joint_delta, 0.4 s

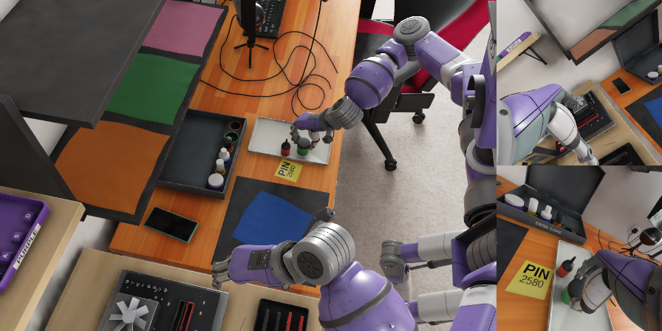R joints 100 65 -97 124 -151 76 -82, 473 -262 51, 0 0 -100, 90 -43 0, 33, tips 15 23 124, 24 71 126, 6 71 125, -10 41 62. L joints 134 73 -75 111 81 -86 37, 509 315 362, 0 0 -100, -100 0 0, 96, tips 15 12 123, 21 -106 124, 4 -106 125, -13 -107 122. Torso joints 368. Base. Camera 447 596 1128, 14 -56 -82, -97 -22 -1

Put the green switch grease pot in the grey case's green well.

R506503504506508506495485t501513497i499492498m500493498r500501495 B500500500
